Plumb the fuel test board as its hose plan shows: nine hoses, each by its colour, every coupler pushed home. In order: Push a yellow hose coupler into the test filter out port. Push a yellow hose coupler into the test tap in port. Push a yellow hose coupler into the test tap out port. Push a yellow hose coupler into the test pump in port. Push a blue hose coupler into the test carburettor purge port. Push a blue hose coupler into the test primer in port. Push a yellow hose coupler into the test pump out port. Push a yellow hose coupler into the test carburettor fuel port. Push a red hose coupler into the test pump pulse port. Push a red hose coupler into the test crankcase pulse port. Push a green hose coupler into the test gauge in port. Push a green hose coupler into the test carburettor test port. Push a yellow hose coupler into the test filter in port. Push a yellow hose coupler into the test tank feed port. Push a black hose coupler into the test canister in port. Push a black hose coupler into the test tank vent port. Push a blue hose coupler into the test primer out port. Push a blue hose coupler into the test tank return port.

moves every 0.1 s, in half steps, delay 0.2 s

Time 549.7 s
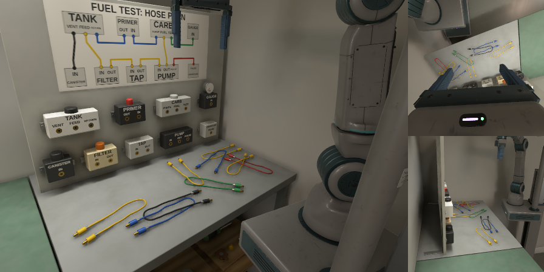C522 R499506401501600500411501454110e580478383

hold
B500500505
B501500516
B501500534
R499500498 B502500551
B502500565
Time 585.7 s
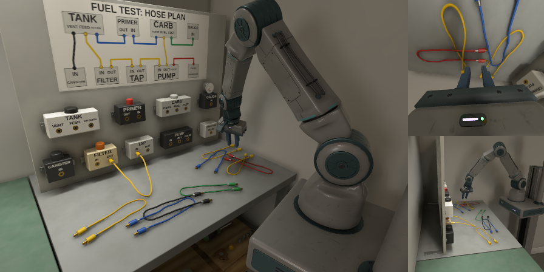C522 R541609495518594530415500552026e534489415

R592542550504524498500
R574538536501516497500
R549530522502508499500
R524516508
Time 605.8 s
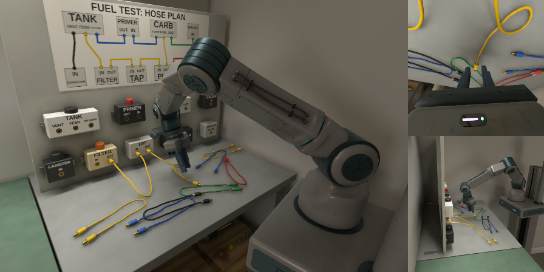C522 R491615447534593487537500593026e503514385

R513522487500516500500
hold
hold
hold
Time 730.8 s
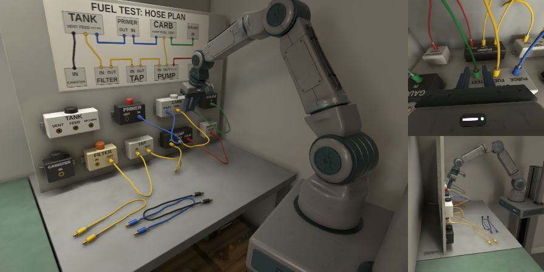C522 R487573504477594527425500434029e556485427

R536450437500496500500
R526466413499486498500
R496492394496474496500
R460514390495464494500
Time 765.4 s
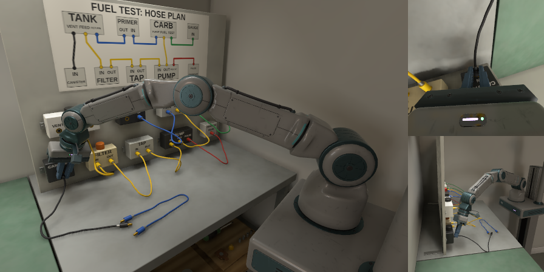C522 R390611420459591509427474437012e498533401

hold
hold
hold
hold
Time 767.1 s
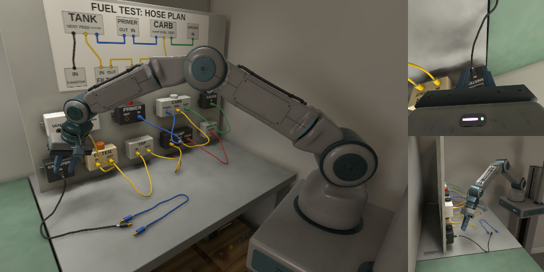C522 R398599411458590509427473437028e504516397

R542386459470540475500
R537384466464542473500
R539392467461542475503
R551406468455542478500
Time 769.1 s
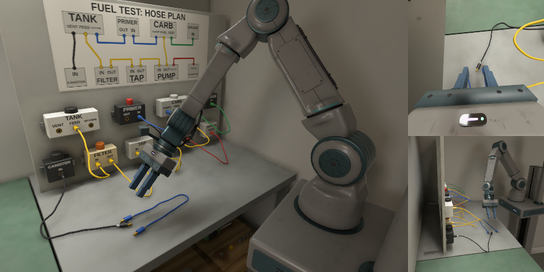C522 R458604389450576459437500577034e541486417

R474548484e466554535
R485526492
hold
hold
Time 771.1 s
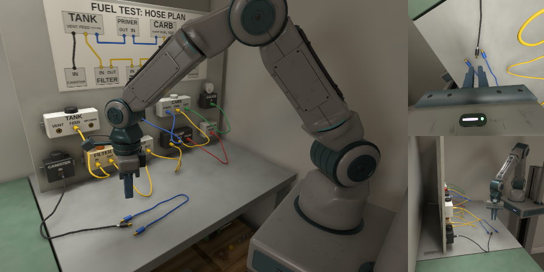C522 R454603387502600501465500594009e524488371

R449568514512518461500
R467560505507512474514
R487538491503506487500
R498516479500502496511
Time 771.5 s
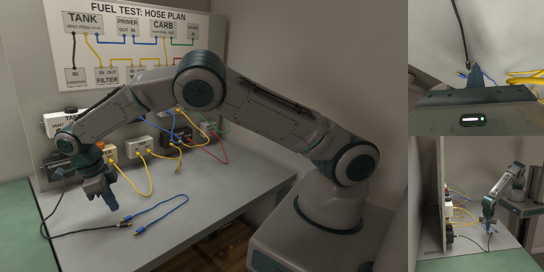C522 R442618391534594507480500598000e501519368

R503500470
R504496469
R503496479
hold
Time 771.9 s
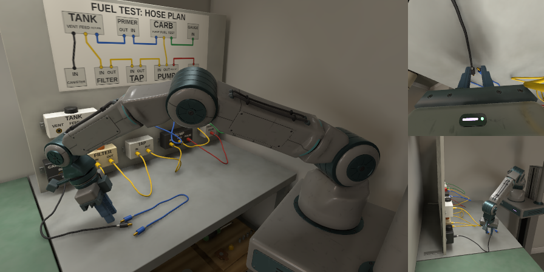C522 R442621386537593507481500598024e497527368

hold
hold
R501500502500500500512
R504502503
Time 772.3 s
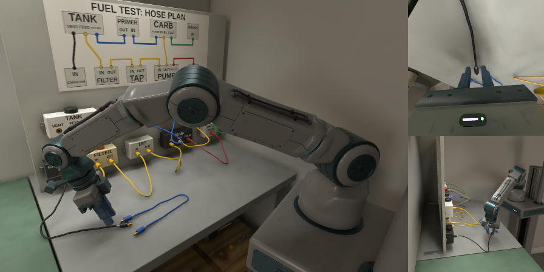C522 R442621385537593507481500598024e498526366

R506506504
R508506503
R508506503
R509504504
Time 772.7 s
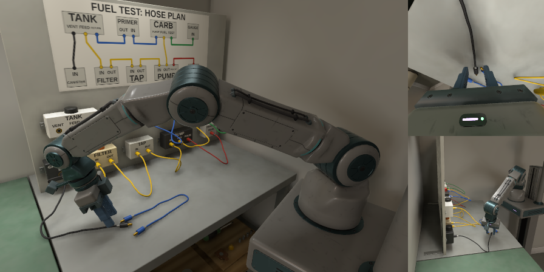C522 R443622385537593507481500598036e498526366

R509506504
R509506504
R508506503
R508504503498500501500
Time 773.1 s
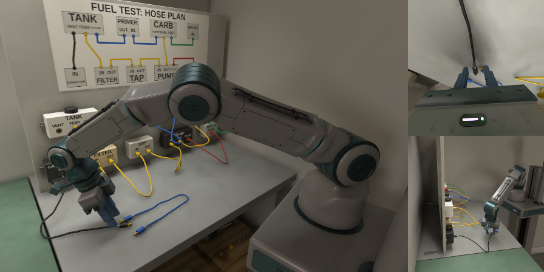C522 R445623386537593507481500598036e498525366

R509506504
R509506504
R506506504
R505508502
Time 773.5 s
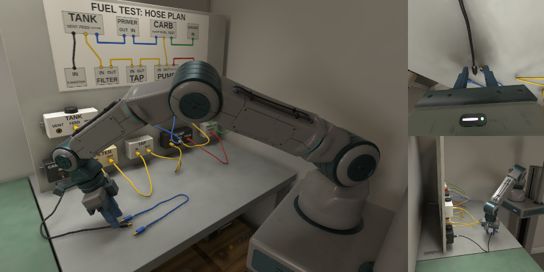C522 R446624386537593507481500598036e499524366

R503510501
R501512502
R500510500
R500510500
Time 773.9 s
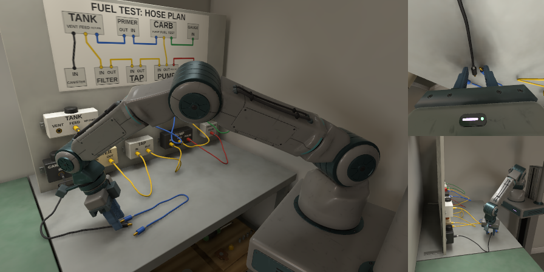C522 R447626387537593507481500598036e499524366

R502498499
R502498499
hold
hold
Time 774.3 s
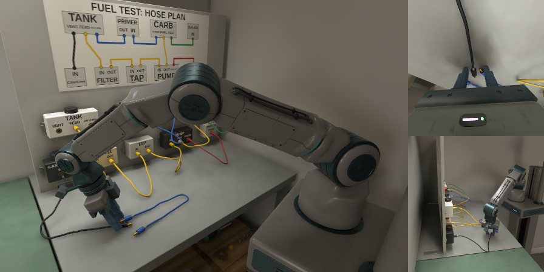C522 R447626387537593507481500598036e498525366

hold
hold
hold
R500500500500500500464
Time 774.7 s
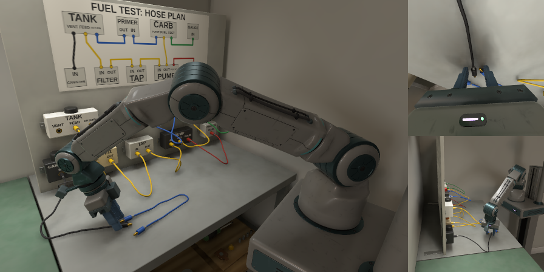C522 R447626387537593507481500598036e498525366

hold
hold
hold
hold
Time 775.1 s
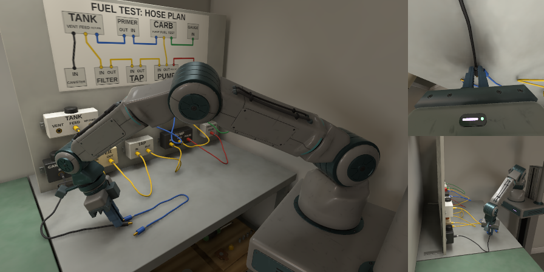C522 R447625387536593507481500598000e498524366

hold
R500500500
hold
hold
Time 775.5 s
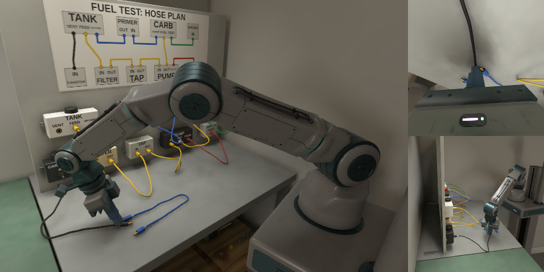C522 R447625387537593507481500598000e498524366

hold
hold
R500500500500500500536
hold
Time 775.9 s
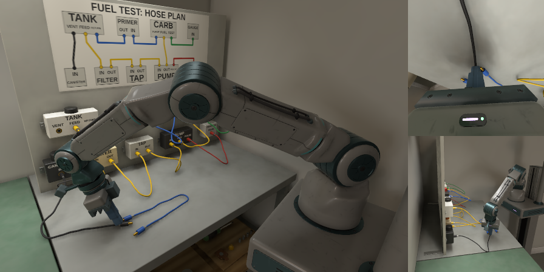C522 R447625387537593507481500598000e498524366

hold
hold
R498494501
R494484501
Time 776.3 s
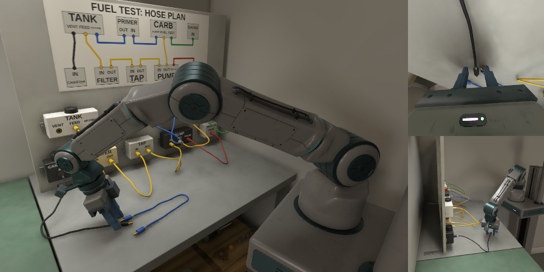C522 R447625387537593507481500598036e498524366

R491472500
R490470498
R490476498
R495488498
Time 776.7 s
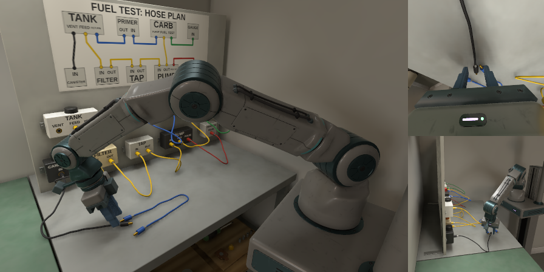C522 R445622387537593507481500598036e499524366

R498496501
hold
hold
R500502500500500500484
R500506500
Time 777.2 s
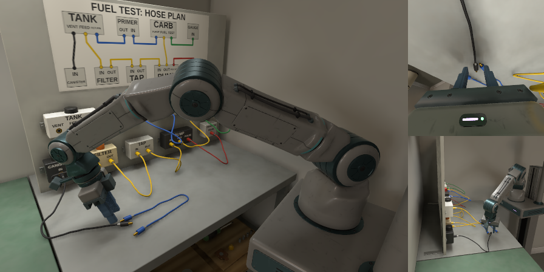C522 R444619386537593507481500598036e499523367

R500508500
R500510500
R502510499
R502510499
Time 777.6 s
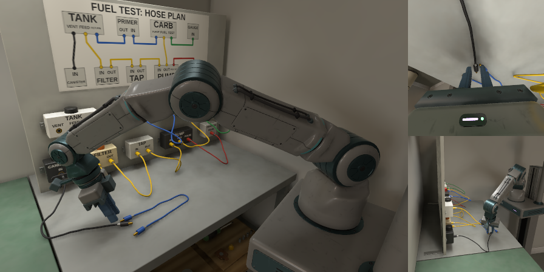C522 R444621386537593507481500598020e499524367

R500510500
R500510500
R501510502
R503508501
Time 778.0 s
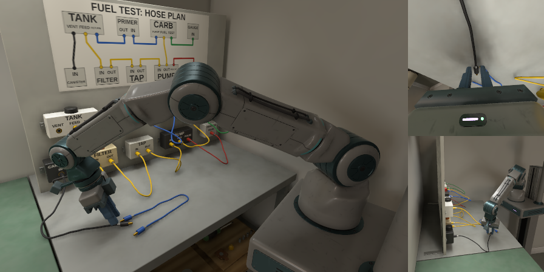C522 R445623386537593507481500598020e498525366

R501510502
R500510500
R500510500
R500510500
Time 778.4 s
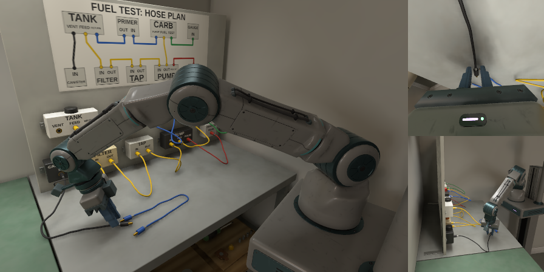C522 R445625386537593507481500598020e498526366

R500512500
R500512500
R500512500
R501510502
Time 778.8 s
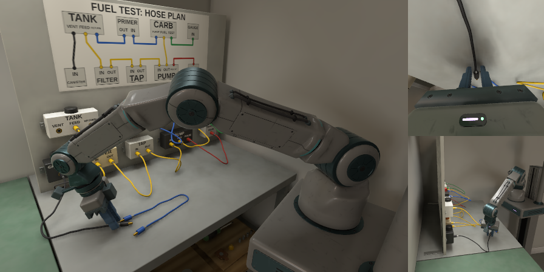C522 R445627386537593507481500598020e497527367

R500500500
hold
hold
hold
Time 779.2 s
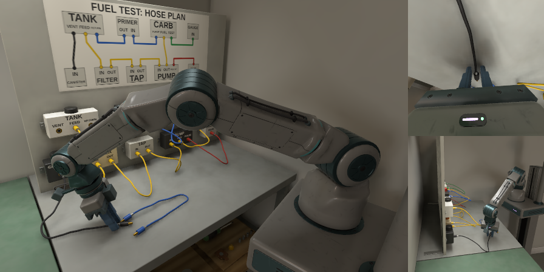C522 R445628386537593507481500598020e497528367

R501500502
hold
hold
hold
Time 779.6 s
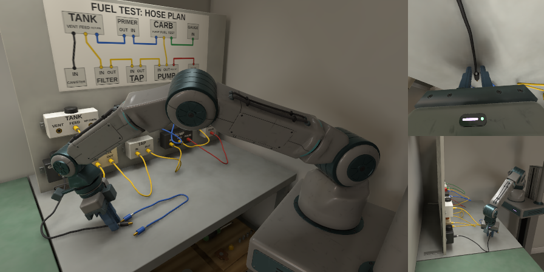C522 R445628386537593507481500598020e497528366

hold
hold
R502500499500500500480
R502498499
hold
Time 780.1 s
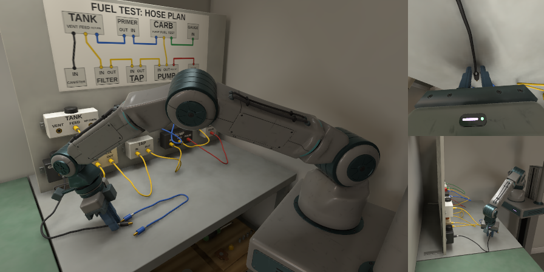C522 R445628386537593507481500598020e497528367

hold
hold
hold
hold
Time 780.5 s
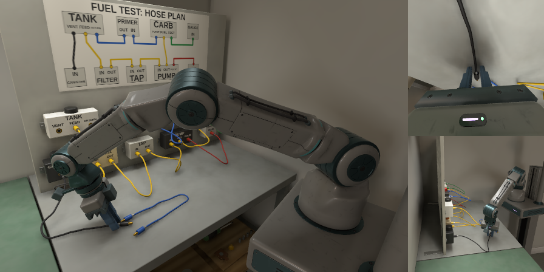C522 R445627386537593507481500598007e497527366

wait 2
R502500490
R504500480
R504500473
R504500478500500500518
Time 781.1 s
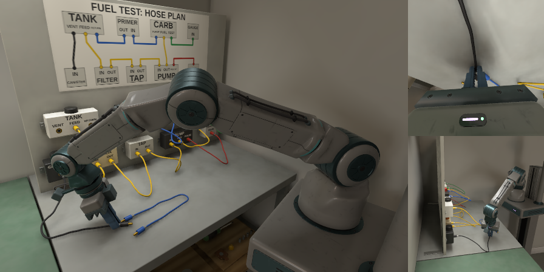C522 R445627385537593507481500598006e497527366

R503500487
hold
R502500499
hold
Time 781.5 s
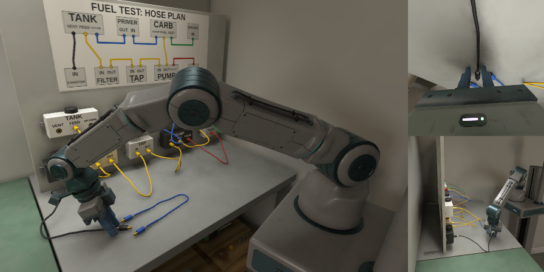C522 R445627381537593507481500598024e498527364

hold
hold
hold
hold
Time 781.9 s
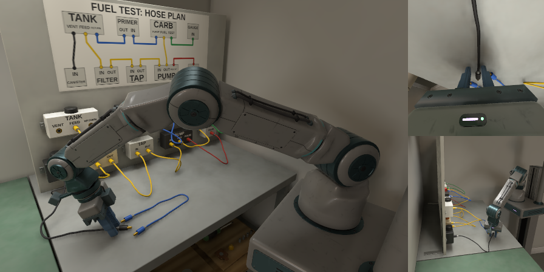C522 R446627381537593507481500598024e498527364

R506500508501508502500
R513500513501514502500
R521498514500512500500
R521498507
R514500502
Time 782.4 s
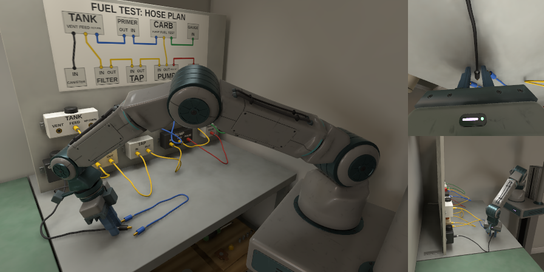C522 R447627383537593506486499599024e498525364

R507500501
hold
R500500500500500500476
hold
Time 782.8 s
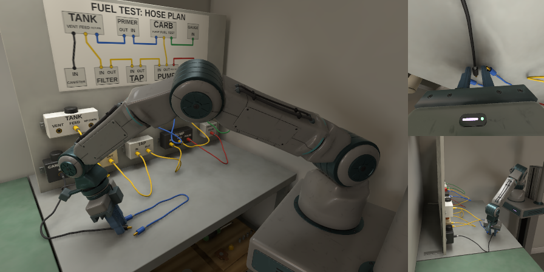C522 R450627384537593505488500599024e499523364

hold
hold
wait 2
R500474500
R501450497501500502500
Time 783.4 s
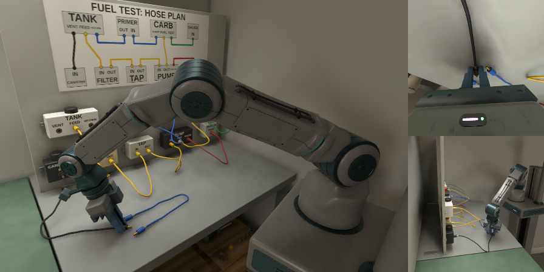C522 R450627384537593505488500599013e499523364

R496440479511498504500
R490448462520492504500
R462446474522472504500
R439440504518450504500
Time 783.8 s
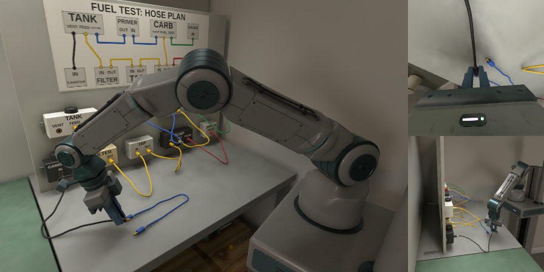C522 R450619381535593509487496599013e502518362

R428434530511438504500
R426432535508436503500
R424428536506434504500
R424428536507434505500
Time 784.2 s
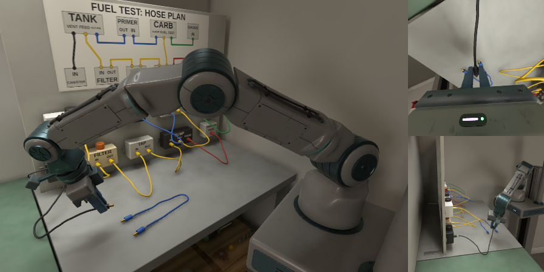C522 R437607382526592529456485588013e503518356

R425428538505434506500
R427430537505434506500
R426430535504434507500
R429432536504434507500
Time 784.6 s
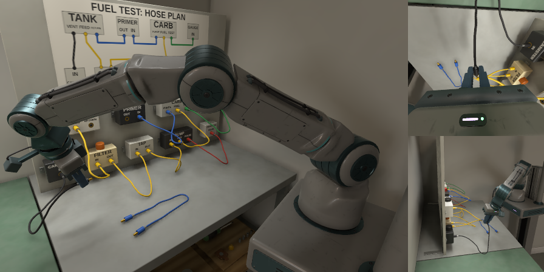C522 R422592389507591540422480559013e503517359

R431434537502434508500
R438438538502434508500
R447446538500436509500
R458456537499436512500
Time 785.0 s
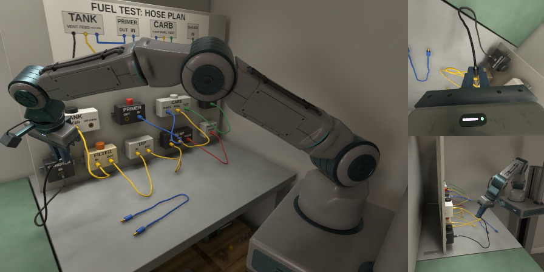C522 R408579396484590540405475518013e504513366

R472470539499434512500
R489480541496434511500
R505494542496434509500
R514502545494438510500
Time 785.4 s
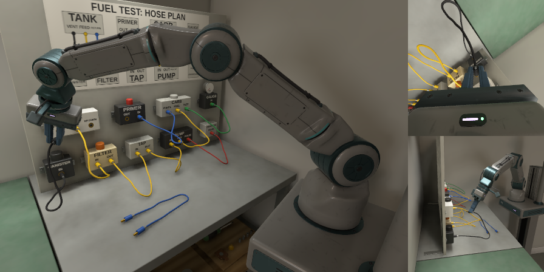C522 R400571404462589527408469475013e508505376

R505508546496448509500
R490508547495462507500
R477512543496478502500
R471510537
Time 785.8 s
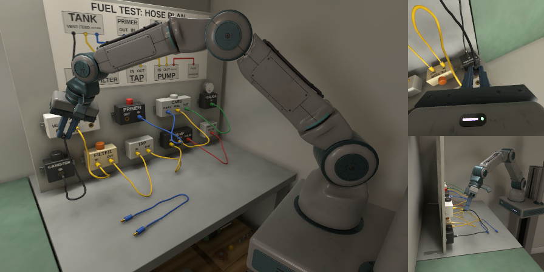C522 R401571413450586507427462443013e515498393

R479504522
hold
hold
hold
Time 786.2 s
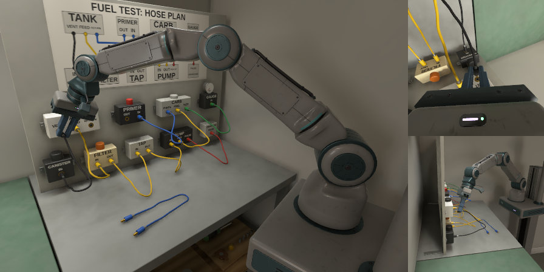C522 R397573419449586502431461439013e512505401

hold
R498500501
R495500503
R492500506
R491502509
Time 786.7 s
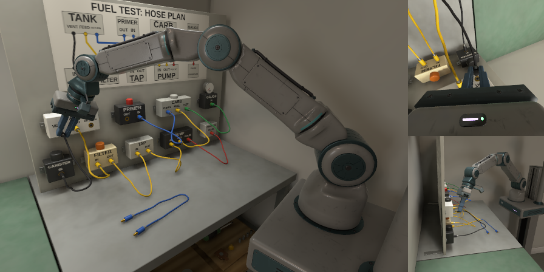C522 R397573419449586503431461439013e512505401

R491500509
R491500509
R491498509
R494500510
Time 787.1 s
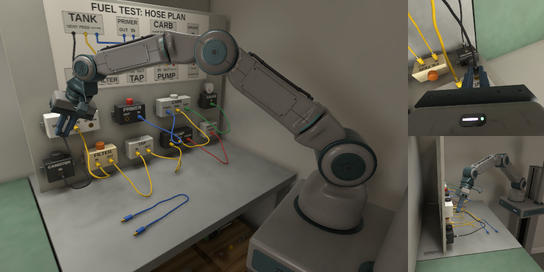C522 R395573420449586503431461439013e510508401

R492500511
R490500512
R488500513
R487500513
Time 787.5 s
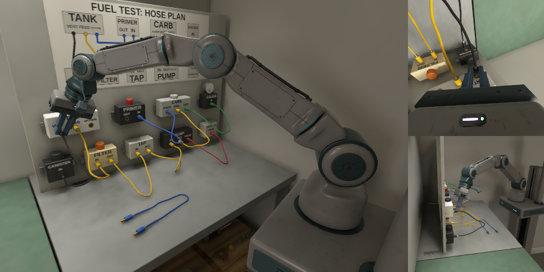C522 R394573422450586502430461440013e509510402

R486500516
R484500517502500504500
R480500519
R480500523
